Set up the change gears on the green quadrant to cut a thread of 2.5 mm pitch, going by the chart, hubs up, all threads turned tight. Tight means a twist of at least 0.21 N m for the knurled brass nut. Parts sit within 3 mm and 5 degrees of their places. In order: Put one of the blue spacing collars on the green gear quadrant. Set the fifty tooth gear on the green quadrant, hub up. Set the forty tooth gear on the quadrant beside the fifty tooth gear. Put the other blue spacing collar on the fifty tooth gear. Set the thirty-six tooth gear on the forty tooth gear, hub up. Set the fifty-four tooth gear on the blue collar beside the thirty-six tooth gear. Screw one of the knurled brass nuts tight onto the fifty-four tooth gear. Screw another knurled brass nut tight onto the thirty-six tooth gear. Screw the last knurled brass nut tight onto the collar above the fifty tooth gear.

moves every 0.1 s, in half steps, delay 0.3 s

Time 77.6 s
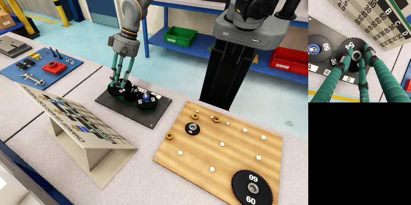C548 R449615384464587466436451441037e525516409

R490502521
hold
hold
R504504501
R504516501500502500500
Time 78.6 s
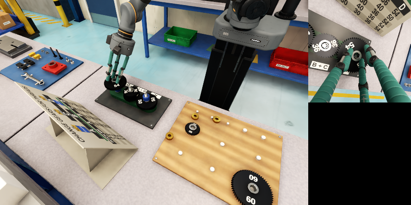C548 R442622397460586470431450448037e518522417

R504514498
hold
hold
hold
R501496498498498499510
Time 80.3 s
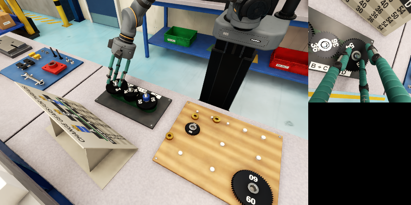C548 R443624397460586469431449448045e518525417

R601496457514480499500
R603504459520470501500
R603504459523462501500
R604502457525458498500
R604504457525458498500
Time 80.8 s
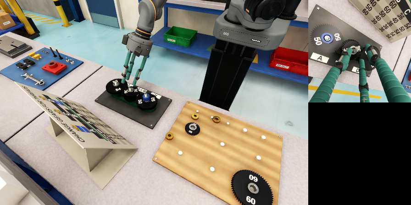C548 R465617388462588471437453438043e534513410

R604504457524456497500
R607504457523456498500
R605504456521456497500
R605504456521456497500
R604502457519456495500
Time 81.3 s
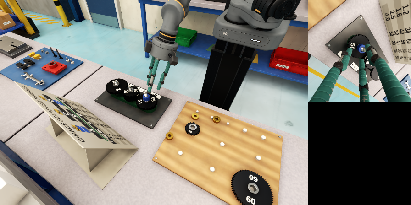C548 R493618377471593478467469411043e550505401

R604504457518456494500
R603504459518454494500e544488464
R604506457516454493500e548494465
R603510456516456493500e546500461
R599516458515456492500e545508462
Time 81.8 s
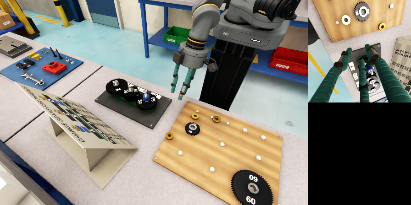C548 R521619366481597485506486401043e562498391

R595524462513454490500e534512460
R591532464512454492500
R580546468511454491500
R567558473511456491500
R543560484508462491500
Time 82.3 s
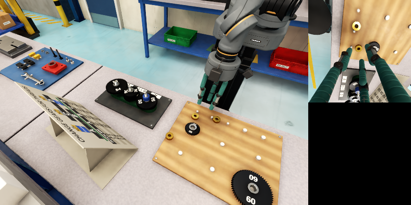C548 R548623355491599494546498411043e575498381

R519550493504472493500
R504528498501484496500
R500508500
hold
hold
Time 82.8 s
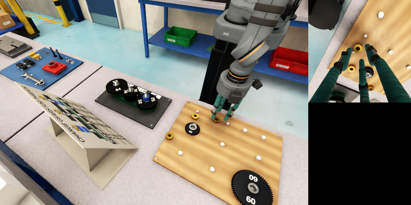C548 R560637350499600500573501432043e575508368

R496512505500500500503
R495524509
R496526507
R499522502
R500518500
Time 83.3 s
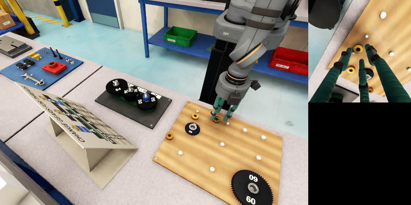C548 R560639351500600500574500433045e573509367

R500516500
R500512500
R500510500500500500493
R503504500
R504502501
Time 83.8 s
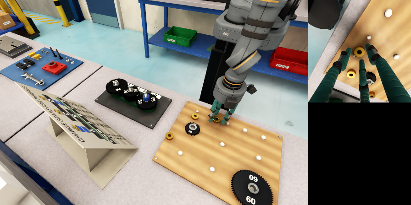C548 R559644352500600500574500433046e571514365

R506500502
hold
hold
hold
R500500500500500500482
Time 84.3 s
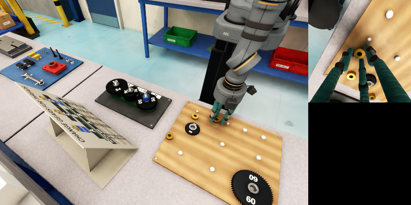C548 R560645352500600500574500433039e571515364

hold
hold
hold
hold
hold
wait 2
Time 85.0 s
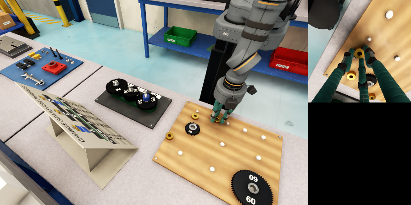C548 R560645352500600500574500433031e571515364

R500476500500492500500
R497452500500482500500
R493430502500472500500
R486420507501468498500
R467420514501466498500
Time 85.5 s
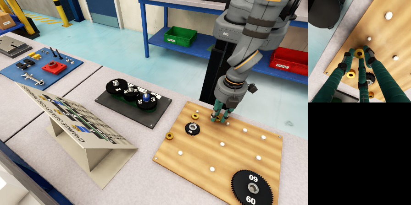C548 R560641352500600500577500436030e571513365

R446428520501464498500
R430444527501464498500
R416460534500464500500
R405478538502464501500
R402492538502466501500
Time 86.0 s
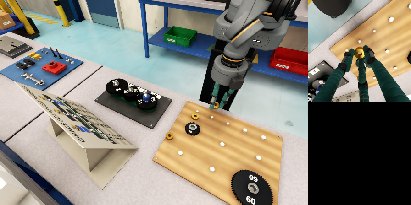C548 R552622355500600499593500463030e573498376

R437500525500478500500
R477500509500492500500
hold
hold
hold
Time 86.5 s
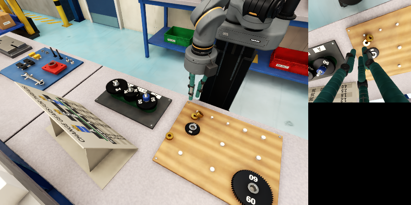C548 R531618363501600499599499489022e559496384

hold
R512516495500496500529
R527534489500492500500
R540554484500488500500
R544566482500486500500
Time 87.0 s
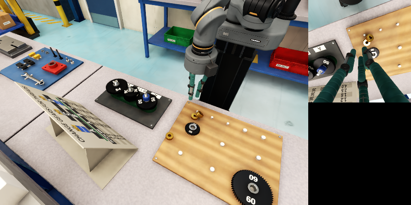C548 R532618363500600500599500489022e559496384

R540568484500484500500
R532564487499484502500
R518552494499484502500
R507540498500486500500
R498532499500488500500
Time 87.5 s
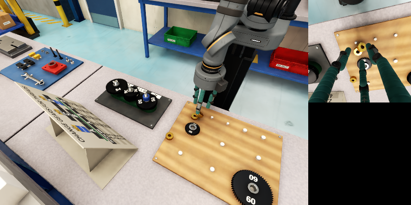C548 R542634359500600500600500502050e558504375

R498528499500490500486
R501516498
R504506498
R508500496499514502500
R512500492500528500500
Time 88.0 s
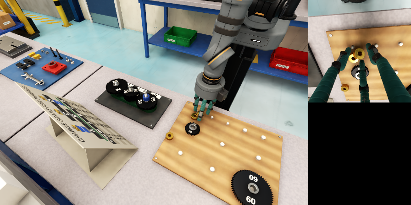C548 R543644358500600500599500513048e554513369

R512500489500534500500
R510500488498534499500
R509502486498536499500
R506504487500536500500
R506504487500534500500
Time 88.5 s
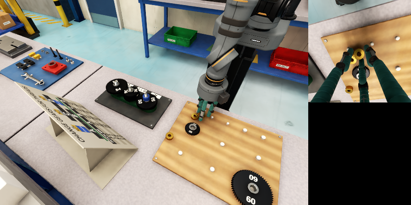C548 R546644356500600500600500493037e557514368

R506504490500530500505
R503504497500520500500
R497502503
hold
hold
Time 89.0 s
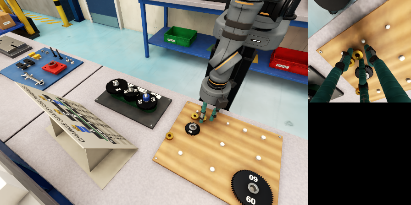C548 R547645353500600500593500464041e559515366

hold
R492502501
R486504504
R489504504
hold
hold
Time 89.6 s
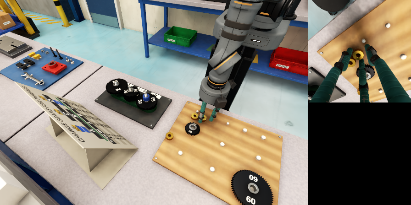C548 R546645354500600500593500462042e558515366

hold
R500500500500500500480
hold
hold
hold
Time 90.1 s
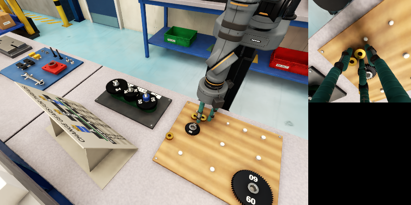C548 R545646354500600500593500462042e557516366

hold
hold
hold
hold
R500476500500490500500
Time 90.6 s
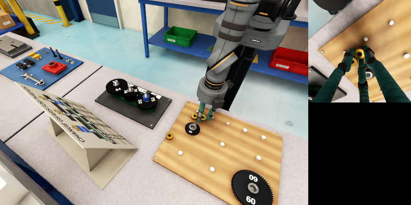C548 R545646354500600500593500462030e557516366

R498448499500482500500
R492424504500474500500
R481416510500470500500
R459420518500466500500
R438430527501466498500
R421450535501466498500
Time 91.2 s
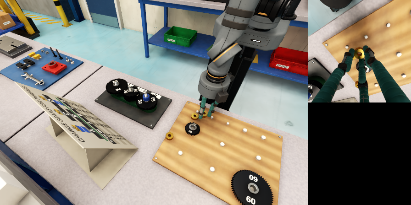C548 R544636354499600500596500474030e560508370

R406468541500466500500
R400484544500466500500
R397494544502466501500
R396500546502466501500e436518530
R395500547500466500500
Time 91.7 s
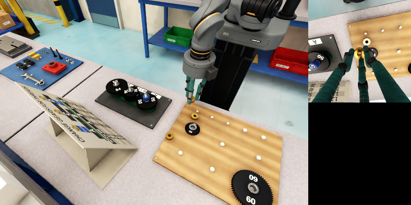C548 R525619363500600499600500509030e550498385

R396500546499466502500
R396500546500466503500
R396502546500466503500
R397500544499466502500
R397500544499466502500
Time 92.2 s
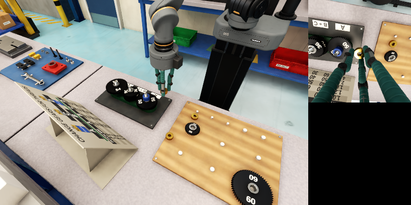C548 R500619374501600500593499537030e535502392

R396500546500466503500
R396502546500466503500
R397502544499466502500
R399502546499468502500
R403502544499468502500
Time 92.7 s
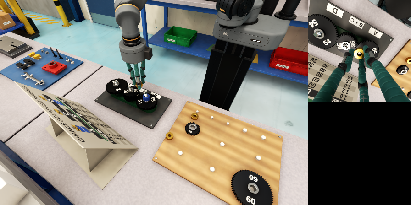C548 R471619386501600500577499564030e516511401

R423506532499472502500
R448512521499478504500
R474508509499488504500
R492500501
hold
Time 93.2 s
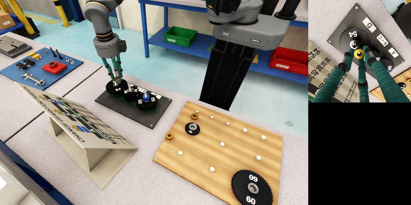C548 R446620398502600500554499584030e498526412

hold
R500504500
R499508502
R500512500
R500514500
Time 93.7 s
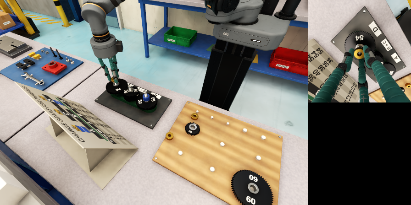C548 R443621399500600500550500587030e497529413

R500514500
R498516499
R498514499
R500508497
hold
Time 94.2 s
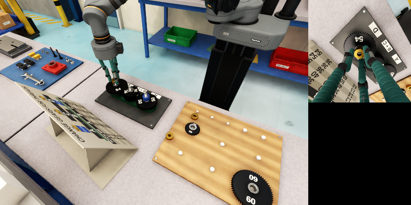C548 R443624399500600500550500587030e496531413

hold
R500504497500542500500
R500504497500586500500
R498504499500604500500
R498504499500606500500
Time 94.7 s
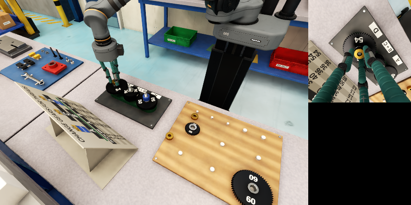C548 R443625399500600500550500587030e496531413

R498504499499606502500e505516488
R498504499499608502500
R498504499499606502500
R498504499497606500500
R498504499497608500500
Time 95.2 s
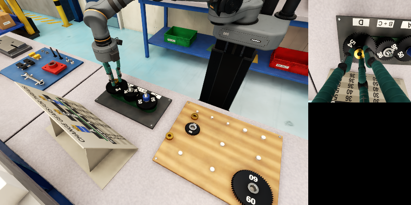C548 R443625399500600500599500515030e497533411

R498504499498606499500
R498504499500606500500
R498504499499606502500e509520492
R500504500499606502500
R500504500499608502500
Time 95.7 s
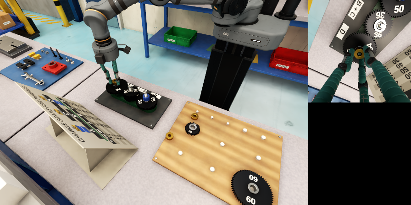C548 R443625399500600500567500425030e498537410

R500504500499608502500
R500504500498606499500
R500504500498606499500e501528498
R500504500499606502500
R500504500499606502500
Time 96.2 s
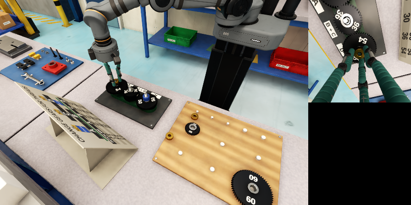C548 R443626399500600500474500403030e500541409

R500504500500608500500
R500504500500608500500
R500504500500606500500
R500504500500606500500e501528498
R500504500499608502500
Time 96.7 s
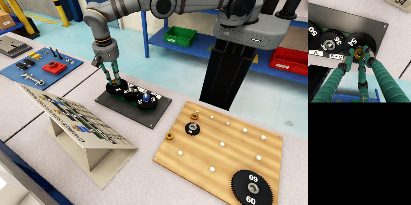C548 R443626399500600500405500468030e501546408

R502504501499608502500
R502504501497606500500e503508503
R502504501498606499500
R502504501498600499500
R502504501500562500500
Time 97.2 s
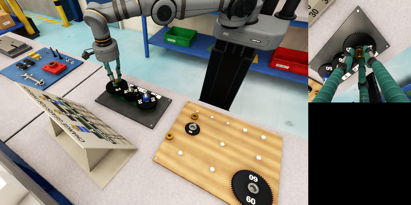C548 R443626399499600500421499562030e501552408

R502504501500524500500
hold
hold
R502504501501498498510
R502504501501490498507
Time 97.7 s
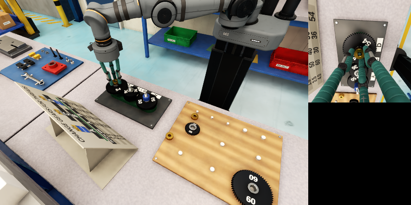C548 R443626399499600500476500597030e501554408

R499502502500454500500
R500498500500418500500
R500498500500400500500
R500500500500398500500
R497500500500398500500
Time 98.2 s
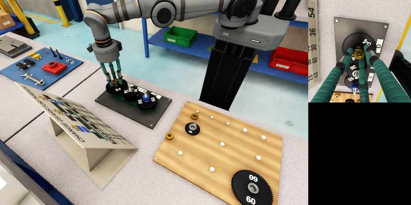C548 R443626399500600500462500593037e501553408

R500500500500398500500
R500498500500398500500
R500500500500396500500e499488502
R499500502502396501500
R500500500502398501500
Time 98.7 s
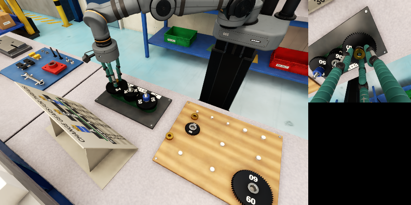C548 R443626399500600500403500523037e501547408

R501500498500398500500
R500500500500396500500
R499500502500396500500
R500498500501398498500
R498498499501398498500
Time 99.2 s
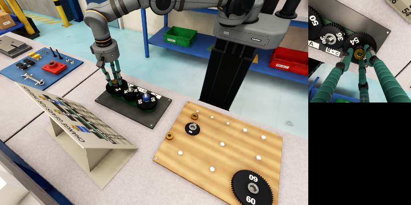C548 R443626399500600500426500433037e500542408

R500500500500396500500e496490505
R499500502500396500500
R501500498500398500500
R500498500500398500500
R500500500500398500500
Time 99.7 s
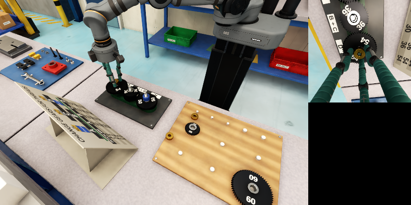C548 R443626399500600500514500401037e499538410

R500500500500396500500
R500500500500396500500
R500500500501398498500
R500500500503398500500
R500498500500398500500
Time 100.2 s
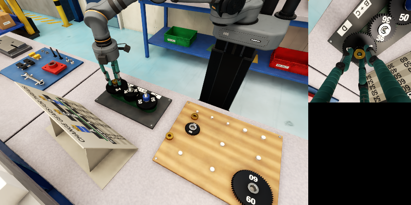C548 R443626399500600500590500455037e497534411

R500498500500404500487
R500500500500438500500
R500502500500482500500
R500500500500540500500
R500500500500588500500e506512490
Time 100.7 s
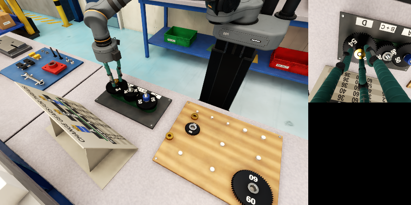C548 R443626399500600500589500546036e496531413

R500500500500610500491
R500500500499612502500
R500500500499610502500
R499500502500610500500
R500500500498612499500
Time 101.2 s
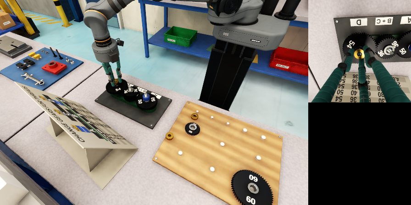C548 R443626399500600500600500505030e497533412

R500500500499612502500
R500500500499610502500
R500500500499610502500
R500500500499612502500e509520492
R500500500499610502500
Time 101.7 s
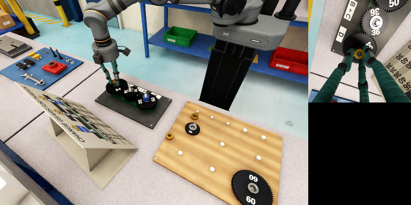C548 R443626399500600500555500416030e498536410

R500500500499610502500
R500500500500612500500
R500500500500612500500
R500500500499610502500
R500500500499610502500e505522497
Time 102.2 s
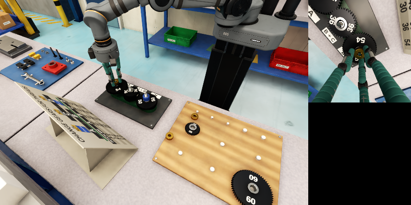C548 R443626399500600500456500410030e500540409

R500500500499612502500
R500500500500612500500
R502500501500610500500
R502500501499610502500
R502500501499610502500
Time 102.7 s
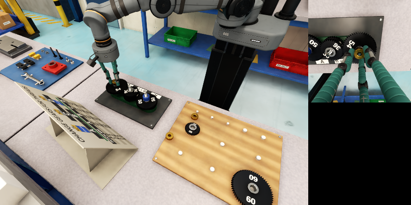C548 R443626399500600500400500504030e501547408

R502500501498612499500e499530502
R502500501498612499500
R502500501500610500500e503510500
R502500501500604500500
R502500501500564500500
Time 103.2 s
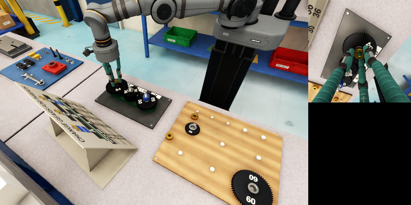C548 R443626399500600500444500583030e501552408

R502500501500522500500
hold
R502500501500500500500
R502500501500500500510
R502500501500498500507
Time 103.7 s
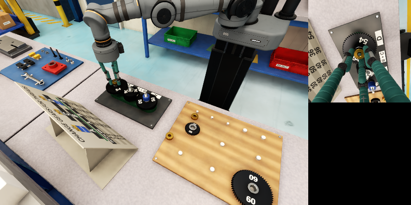C548 R443626399500600500511500599030e501554408

R500500500500488500500
R498500499500450500500
R498500499500412500500
R499500502500394500500
R500500500500390500500
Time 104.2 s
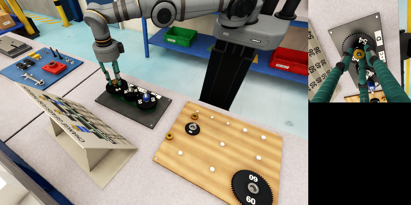C548 R443626399500600500508500600037e501554408

R500500500500390500500
R500500500502388501500
R498498499500390500500
R501498498500390500500
R499500502500390500500
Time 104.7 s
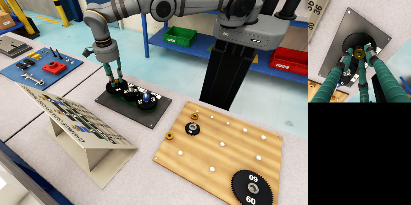C548 R443626399500600500424500566037e501548408

R500500500500390500500
R500500500500390500500e497488503
R498500499500390500500
R500500500500390500500
R499500502500390500500
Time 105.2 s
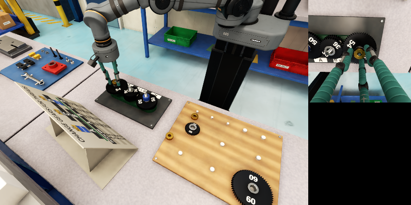C548 R443626399500600500405500468037e500542409

R500500500500390500500
R500500500500390500500
R500498500500392500500
R500498500500390500500
R500500500500390500500
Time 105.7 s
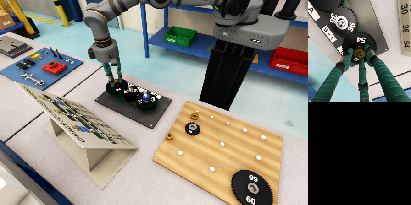C548 R443626399500600500479500402037e499538410

R500500500502390501500
R500500500502390501500
R500500500501390498500
R500500500501392498500
R500500500500398500487
